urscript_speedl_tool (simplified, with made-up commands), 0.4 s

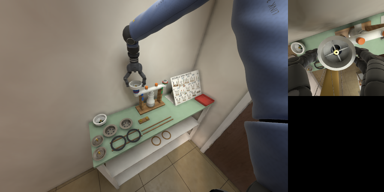R -68 401 661, 0 100 0, 99 0 14, 96, tips 0 -61 176, 15 57 178, -15 58 178. Base. Head -8 38. Camera 719, 0 62 78, 100 0 0

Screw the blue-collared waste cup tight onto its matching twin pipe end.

speedl(in_tool([0.003, 0.002, 0.001, 0.02, -0.02, 1.93]), a=5)
rq_move(120)
set_thumb([0.000, 0.004, 0.000])
set_index([0.000, -0.007, 0.000])
set_middle([0.000, -0.007, 0.000])
set_base([0.000, 0.000, 0.000])
set_head([0.00, 0.00])
